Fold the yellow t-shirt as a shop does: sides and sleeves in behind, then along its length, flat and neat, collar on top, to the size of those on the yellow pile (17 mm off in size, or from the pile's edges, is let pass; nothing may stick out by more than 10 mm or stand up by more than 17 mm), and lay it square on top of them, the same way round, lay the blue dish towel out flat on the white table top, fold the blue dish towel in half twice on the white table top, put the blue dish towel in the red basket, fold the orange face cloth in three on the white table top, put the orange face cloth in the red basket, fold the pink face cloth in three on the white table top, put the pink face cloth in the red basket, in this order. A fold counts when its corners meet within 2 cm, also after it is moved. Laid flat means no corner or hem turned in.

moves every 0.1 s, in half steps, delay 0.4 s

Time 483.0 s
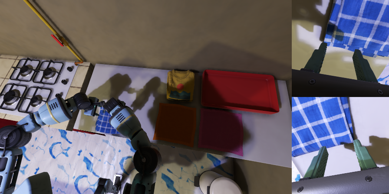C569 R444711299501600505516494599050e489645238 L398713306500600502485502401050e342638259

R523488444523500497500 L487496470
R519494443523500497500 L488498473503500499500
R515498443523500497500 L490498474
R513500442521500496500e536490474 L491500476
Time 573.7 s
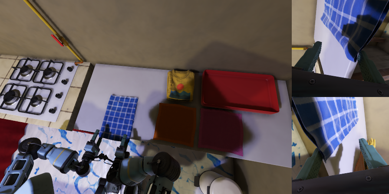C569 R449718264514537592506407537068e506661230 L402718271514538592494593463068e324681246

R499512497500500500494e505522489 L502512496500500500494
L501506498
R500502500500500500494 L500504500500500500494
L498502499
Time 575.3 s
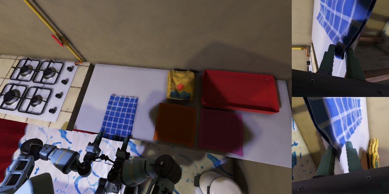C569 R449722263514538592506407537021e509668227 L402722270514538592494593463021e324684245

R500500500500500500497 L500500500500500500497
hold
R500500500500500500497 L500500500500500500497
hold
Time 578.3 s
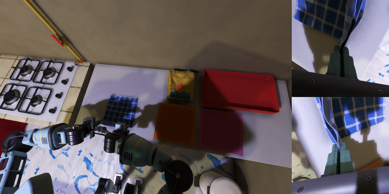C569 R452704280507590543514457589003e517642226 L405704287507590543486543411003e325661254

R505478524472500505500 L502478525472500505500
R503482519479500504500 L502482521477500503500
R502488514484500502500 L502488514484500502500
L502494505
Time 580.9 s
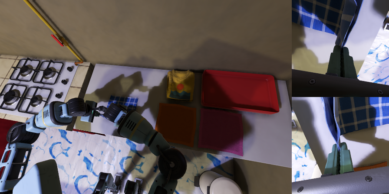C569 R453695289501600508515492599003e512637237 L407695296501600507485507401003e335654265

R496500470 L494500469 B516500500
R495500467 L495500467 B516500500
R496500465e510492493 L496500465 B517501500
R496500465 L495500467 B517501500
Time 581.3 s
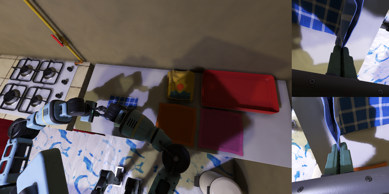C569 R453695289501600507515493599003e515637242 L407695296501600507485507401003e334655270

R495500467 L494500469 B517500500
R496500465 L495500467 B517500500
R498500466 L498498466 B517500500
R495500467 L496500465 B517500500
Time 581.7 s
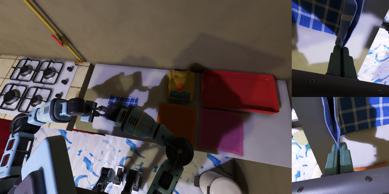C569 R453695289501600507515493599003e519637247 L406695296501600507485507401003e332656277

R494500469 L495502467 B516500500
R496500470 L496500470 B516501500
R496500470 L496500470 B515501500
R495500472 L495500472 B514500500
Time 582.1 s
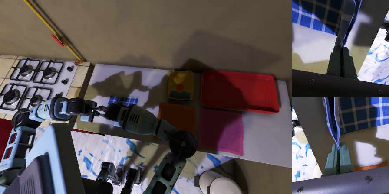C569 R453695289501600507515493599003e522636253 L407695296501600507485507401003e331657283

R497500472 L495500472 B514500500
R499500473e506494496 L497498472 B513500500
R497500477e503492497 L497500477e496496500 B512500500
R495498478500500500500 L496500479 B511500500
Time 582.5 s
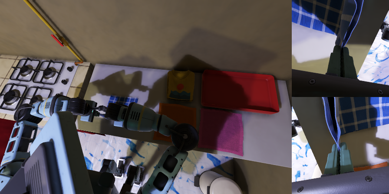C569 R453695289501600507515493599003e524636259 L406695297501600507485507401003e331658290

R496498480 L498498479 B510500500
R497502481 L497502481 B509500500
R500500485 L498500486 B508500500
R499500487 L499500488 B506500500
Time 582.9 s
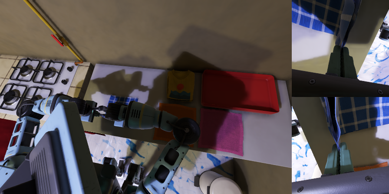C569 R453696289501600506515494599003e526636264 L406696296501600507485507401003e331658295

R498500490 L498500490 B505500500
R499500493 L500498491 B504500500
R500500496 L500500496
L501500498
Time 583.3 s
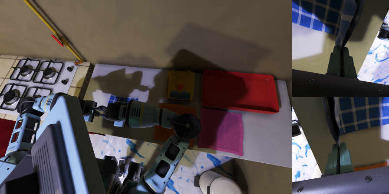C569 R453695289501600507515493599003e527635268 L406695297501600507485507401003e331658299

R499498497
hold
hold
hold
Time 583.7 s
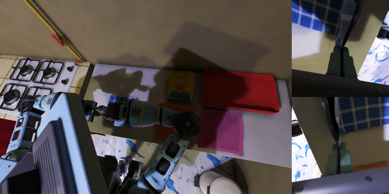C569 R453695290501600507515493599003e527635269 L407695297501600507485507401003e331658300

R502502510496500500500 L500502509496500500500
R503504519490500502500 L503504519490500502500e501486503
R504506530486500502500 L503506528486500502500e500476504
R505506537484500502500 L505506533484500502500e505484504
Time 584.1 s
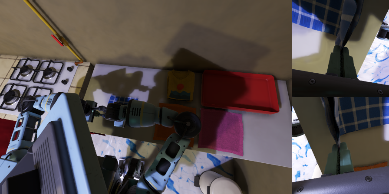C569 R453695289501600507515493599003e527635269 L407695296501600507485507401003e332658300

R506508540481500503500 L505506537481500503500
R506510540481500503500 L505508537481500503500
R507514538483500503500 L505514537481500503500
R505518537484500502500 L503518537483500503500
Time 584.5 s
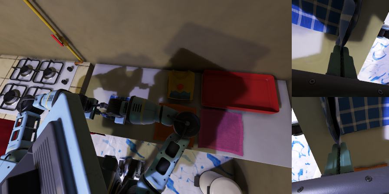C569 R453696293500600500515500599003e526636270 L407696300500600500485500401003e332656301

R505520537484500502500 L504518535483500503500
R506520536482500501500 L504520535484500502500e522494505
R505522533481500503500 L505522533484500502500e524486506
R505524533484500502500 L504522535486500502500e528492506
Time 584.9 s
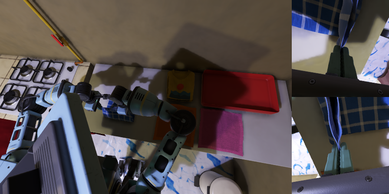C569 R455698301498599487515513598003e523640272 L408698308498599486485486402003e335656302

R505526533486500502500 L505526533483500503500e533506504
R505526533484500502500 L505526533483498503500
R506528531484500502500 L506528531486500502500
R504530530484500502500 L504530530486500502500
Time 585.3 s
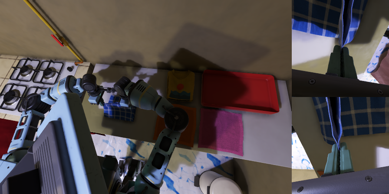C569 R456702309496596473514527595003e517644276 L409702315496596474485473405003e340656303

R504530530484500502500 L504530530483500503500
R505528528486500502500 L505528528486500502500
R504524521488500501500 L504522521488500501500
R502516514491500500500 L502516516493500501500
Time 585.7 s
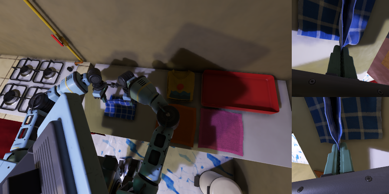C569 R457708316494592462514538591003e510649279 L410708323494592462486462409003e348657303

R501508507
L499502502499500502500
hold
hold
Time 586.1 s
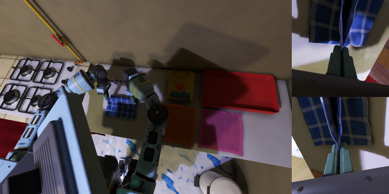C569 R458713322493588453513548587003e499654282 L411713328493588453487452413003e358660303

R501504503 L501502503
R502508505497500501500 L502506505498500499500
R503512508 L503508508497500501500
R505516509498500499500 L502510510497500501500
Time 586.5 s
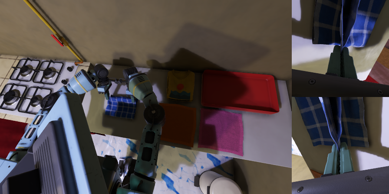C569 R458715323493587451513550586003e496655283 L411715329492587451487450414003e361660303

R505518509496500498500 L503510512497500501500
R505516509496500500500 L504512511497500501500
R503512508 L503508508497500501500
R504510506 L502506505
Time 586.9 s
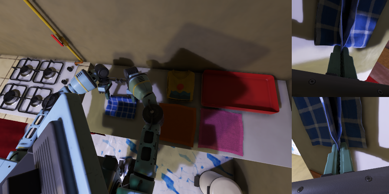C569 R458716324492586450513551585003e494656283 L412716330492586450487449415003e363660303

hold
hold
hold
hold
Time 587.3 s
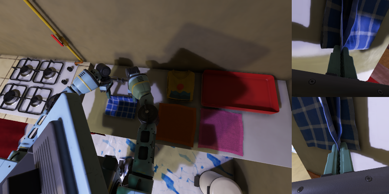C569 R459720326492585448513553584003e488658283 L413718333492585448487447416003e369661302

R500500500500500500521 L500500500500500500523
hold
hold
hold
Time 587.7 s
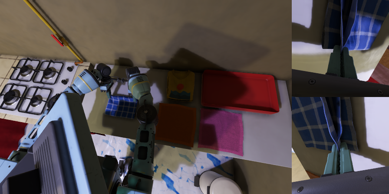C569 R460720326492585448513553584003e488658283 L413718333492585448487447416003e370661301

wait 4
R501492507 L501492507
R502484514 L500484515
R503476519 L502476521503500499500
R504470521505500498500 L502470521505500498500
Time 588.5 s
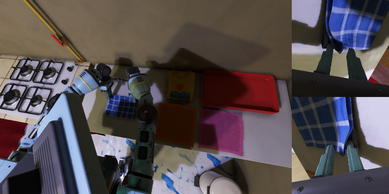C569 R460720326492585448513553584024e488658283 L413718333492585448487447416026e370661301

R502466516512500497500 L499464517512500499500
R502466510519500497500e564462498 L495464511519500497500
R501464503523500497500 L493464506523500497500
R501462498525500498500 L493462501524500495500e429474512
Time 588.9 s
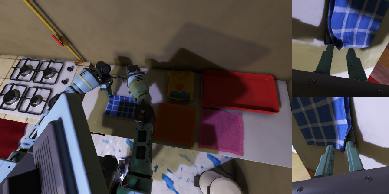C569 R460717329492585448513553584024e483657284 L413715335492585448487448416026e374659301

R499462497526500496500 L492462499524500495500
R499464497526500496500 L491462500524500495500
R497472497521500498500 L494470499520500496500
R499478497513500499500 L496478500514500498500
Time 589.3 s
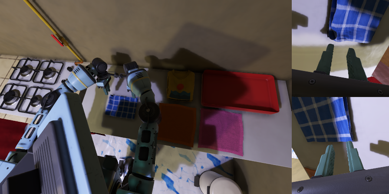C569 R460710331494591459514541590024e493650284 L412707338493591460486459410026e364654303

R500488500506500501500 L498490499507500499500
R500496500502500501500 L500498500
hold
hold
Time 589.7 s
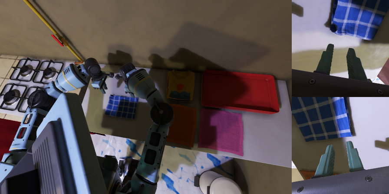C569 R460702330497597476515524596024e506643281 L411700338497597476485476404026e351650305

hold
hold
hold
hold
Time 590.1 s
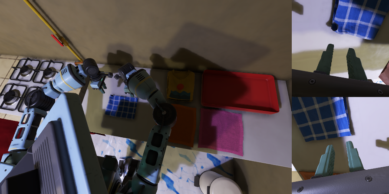C569 R460701330497598479515521597024e507642280 L410698338497598479485479403026e349649305

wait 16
R495500498502492501540 L492496499504500500540
R489500495504484502540 L483492494509500500540
R481500489507476503540 L473486492514500498540
R477500487509470504540 L467484490517500497532
R475500487507468503538 L464484488519500497500
R475500487507468503500 L466484487519500497500
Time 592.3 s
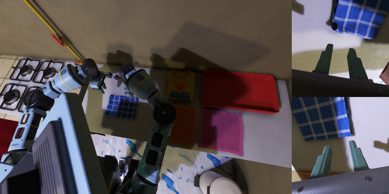C569 R460701330497598479512521597034e507642280 L410698338497598480485480403029e348649304

R473502488507466503500e497494501 L467486490517500497500
R474502488507466503500 L468486488514500498500
R477504487507466503500 L470488489514500498500e454488486
R477506487505466502500 L472488489514500498500
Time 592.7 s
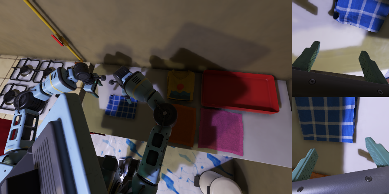C569 R455701327499599485489515598098e508642280 L402695335499600494485494401075e337648303

R479508488505468502500 L473492488514500498500
R476506489505468502500 L474492488514500498500
R479508488504466502500 L476492489513500499500
R477508487504466502500 L477494487512500499500
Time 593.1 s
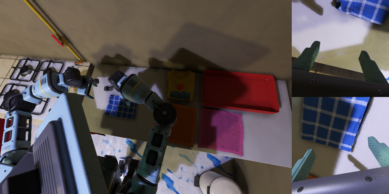C569 R450702325499599490467509594101e508641280 L396692333501600505485505401075e326646300

R478510490504466502500e493500501 L477496487512500499500
R478512490504466502500e493498501 L479496488510500498500
R481512489504466502500 L479496488510500498500
R481514489504466502500 L480498486512500499500
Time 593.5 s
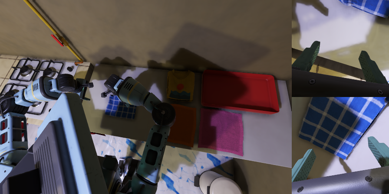C569 R445703322500600494442505581101e506643281 L390690330502599517485517403075e317645297

R480512491504466502500 L480496486512500499500
R482514492502468501500 L477496487512500499500
R484518493503468499500 L477498487512500499500
R486520492504466500500 L478498486512500499500
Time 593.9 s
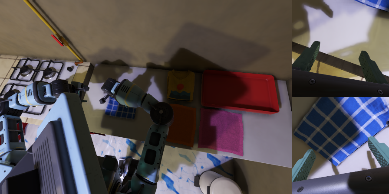C569 R440706320500600497423502564101e505643281 L385689328504597525486525404075e311645293

R490524493502466501500 L479498484514500498500
R493532497502466501500 L477498483516500498500
R496544498500468500500 L477500479517500497500
R500552500500474500500e496522500 L478500477517500497500
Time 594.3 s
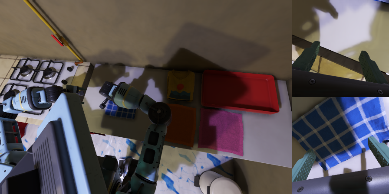C569 R436709318501600499410501543101e502645282 L381689325505594534486534407075e304645289

R500548500499486502500e496518500 L487500481512500499500
R500534500500494500500 L495500487507500499500
R502516501 L499500493
R500506500
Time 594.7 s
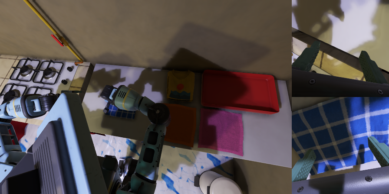C569 R435717318500600500402500519101e501649282 L376688321507589545487546412075e297646283

R500500500
hold
hold
R500502500
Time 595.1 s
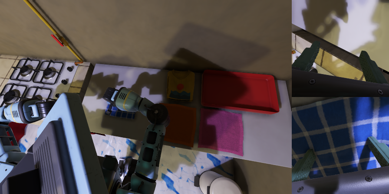C569 R435724318500600500401500515101e500652282 L374688318508587549487550414075e294646280

hold
R500504500
hold
R500504500
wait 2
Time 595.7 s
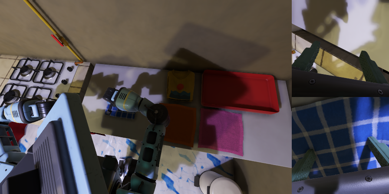C569 R435724318500600500401500515101e500652282 L374688318508587549487550414075e294646280

R500502500
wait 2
R500502500500504500500
R500502500500510500500
R500502500500518500500
R500504500500526500500
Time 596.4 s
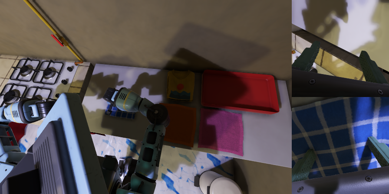C569 R435724318500600500401500515101e500653282 L374688318508587549487550414075e294646280

R501504498500530500500
R501502498500530500500
R500502500500530500500
R499504502500530500500
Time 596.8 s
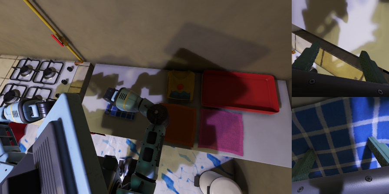C569 R435724318500600500403500524101e500653282 L374688318508587549487550414075e294646280

R500504500500530500500
R498502499500532500500
R500502500500532500500
R500504500500530500500
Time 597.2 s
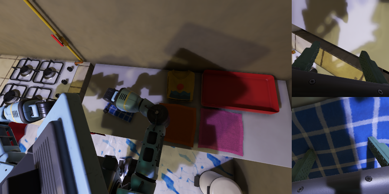C569 R435724318500600500410500544101e501654282 L374688318508587549487550414075e294646280

R500504500500530500500
R500502500500530500500
R500502500500530500500
R500504500499530502500
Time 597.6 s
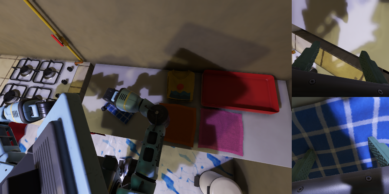C569 R435724318500600500421500561101e500654282 L374688318508587549487550414075e294646280

R498504499499530502500
R499502502500532500500
R499502502500532500500
R500502500500530500500
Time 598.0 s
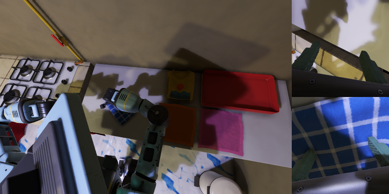C569 R435724318500600500435500576101e501655281 L374688318508587549487550414075e294646280

R499504497500530500500
R499504497500530500500
R499502497500530500500
R500502496500530500500
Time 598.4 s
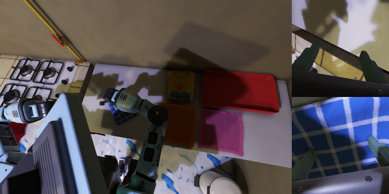C569 R434724318500600500457500590101e501656281 L374688318508587549487550414075e294646280

R498504495500530500500
R499502493500530500500
R498502490500530500500
R498504490500530500500
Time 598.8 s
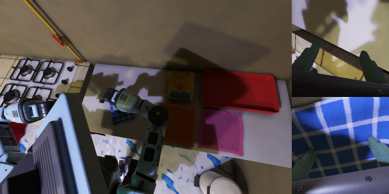C569 R434724317500600500477500597101e501657281 L374688318508587549487550414075e294646280

R498504490500530500500
R499502488500530500500
R497502488500530500500
R497504488500530500500
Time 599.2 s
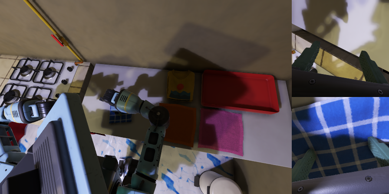C569 R434724316500600500499500600101e501658281 L374688318508587549487550414075e294646280

R498504486500530500500
R498502486500530500500
R496502485500530500500
R497502483500530500500
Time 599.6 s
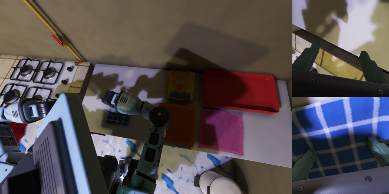C569 R433725313500600500520500598100e502659280 L374688318508587549487550414075e294646280

R497502481500530500500
R497504481500530500500
R497504483500530500500
R496502480500530500500
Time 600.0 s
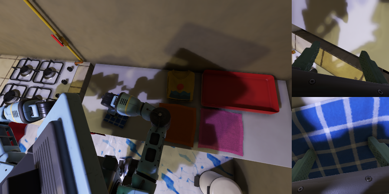C569 R433725311500600500539500592100e502661280 L374688318508587549487550414075e294646280

R496502480500530500500
R496502480500530500500
R496504479500530500500
R496504479500530500500
